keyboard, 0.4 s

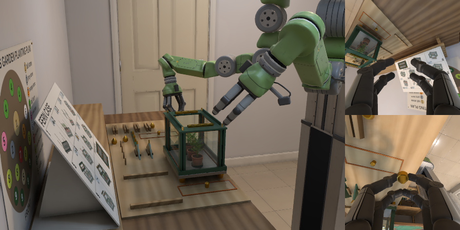R 15 444 1596, 17 94 -28, 85 0 52, 16, tips 18 -15 145, 18 17 145, -18 5 142, -18 -5 141. L 131 226 816, -58 77 28, -44 0 -90, 34, tips 18 25 146, 18 -25 147, -18 -25 147, -18 25 147. Base. Camera 550, 0 27 96, 100 1 0

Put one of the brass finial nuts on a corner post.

R> a7 r37 s89 q2 x15
